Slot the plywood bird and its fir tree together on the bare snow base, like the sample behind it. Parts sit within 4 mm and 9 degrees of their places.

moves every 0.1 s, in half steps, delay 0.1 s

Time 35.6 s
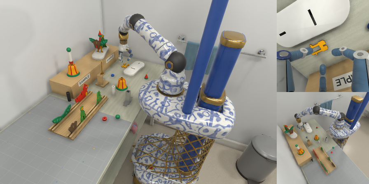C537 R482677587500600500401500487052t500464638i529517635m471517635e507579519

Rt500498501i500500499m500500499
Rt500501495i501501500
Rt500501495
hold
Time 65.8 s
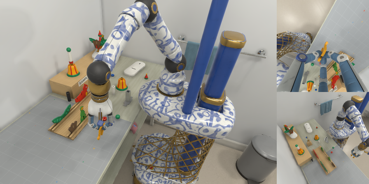C537 R475639371495600501406495534002t500488647i506505645m494505646e513543436

R493492503
hold
hold
R500500500
R500498500
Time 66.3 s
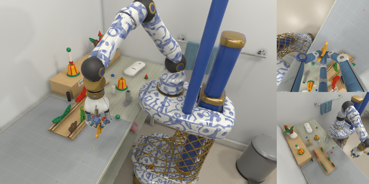C537 R473637372500600500406500535002t500488647i506505645m494505646e511543438

R500488500
R501474503
R502458518500498500500
R505450539500494500500
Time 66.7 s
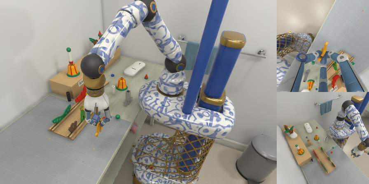C537 R473633373500600499406500535002t500488647i506505645m494505646e512543438

R509458569501488498500
R515474592501484498500
R516488605504480498500
R516498609504478498500
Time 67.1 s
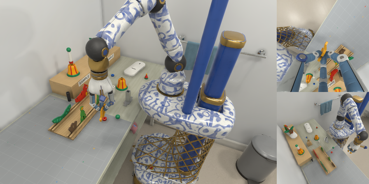C537 R475626386500600500404500527002t500488647i506505645m494505646e521535447

R516506609502478497500
R517508610502478497500
R517510610504478498500
R516514609504478498500
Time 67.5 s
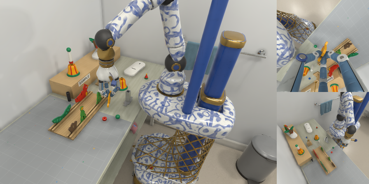C537 R479627412501600501400501509002t500488647i506505645m494505646e534529456

R516516609504478498500
R516514609504478498500
R517514608504480498500
R517514608503478499500
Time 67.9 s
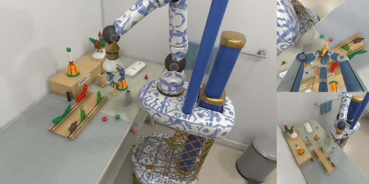C537 R482630435502600503400502493002t500488647i506505645m494505646e545527457

R517514608503478499500
R518514609504478498500
R516514609504478498500
R516514609504478498500t499511495m507494496
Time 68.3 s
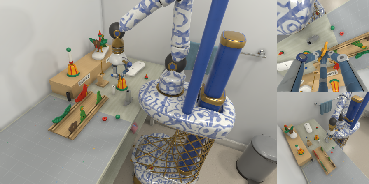C537 R486634458502600504403503477002t500488647i506505645m494505646e551526458

R516514609504478498500
R516514609504478498500
R516516609504478498500
R517516610504478498500
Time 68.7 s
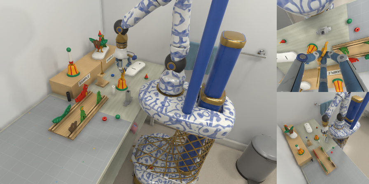C537 R489637481502600505408504462002t500489647i506505645m494506647e551526461

R517516610506478499500
R516514609506478499500
R516514609504478498500
R517516610504478498500
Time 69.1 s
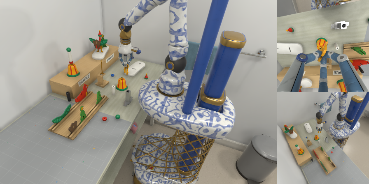C537 R492640504502600507415506448002t500489647i506505645m494506647e547527467

R516516612504478498500e479512556
R515516611506478499500
R516516609504478498500i491494494
R516518609504478498500
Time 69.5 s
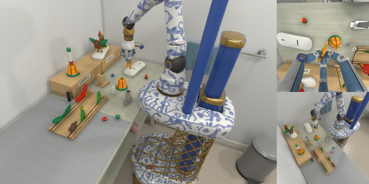C537 R496643527502600509425508435002t500489647i506505645m494506647e542529478

R516520609504478498500
R516524609506478499500t499510495i492494495
R515530607504478501500
R515536604503480499500
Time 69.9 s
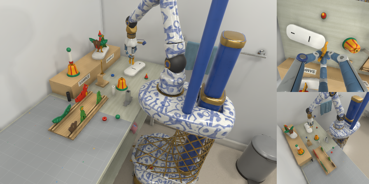C537 R499648550502599511436510423003t500489647i506505645m494506647e539535492

R514544594504482498500
R510552579504486498500
R505556549503492499500
R502554523
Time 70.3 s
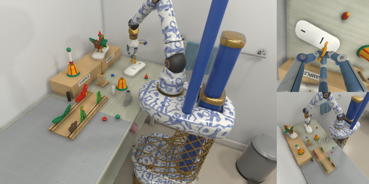C537 R502657568502599512446511417003t500489647i506505645m494506647e537543507

R498540506
R497524501
R500512500
R500506500
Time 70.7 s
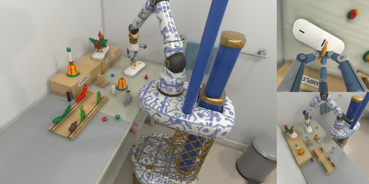C537 R502664569501599512446511416003t500489647i506505645m494506647e535548512

hold
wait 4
R500502500
R502506501
R501508503
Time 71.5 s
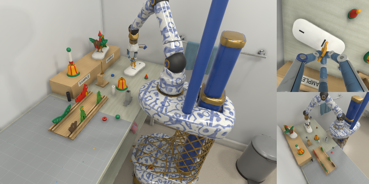C537 R502665569501599513446511417003t500489647i506505645m494506647e535549512

R502508504502500501500
R504508505
R504508505
R502508504
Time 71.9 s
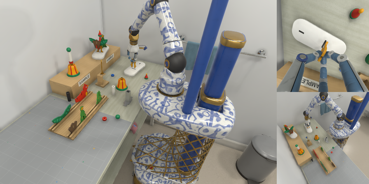C537 R502667570501599513446512417003t500489647i506505645m494506647e535549513

R502508504
R501510503
R501510503
R500510500
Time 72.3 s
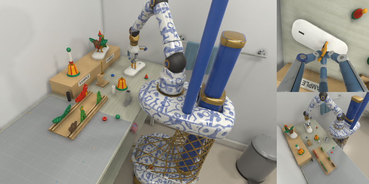C537 R503669571501599513446512417003t500489647i506505645m494506647e535551515

R500510500
R500510500t499510495m507495495
R500510500
R501510498
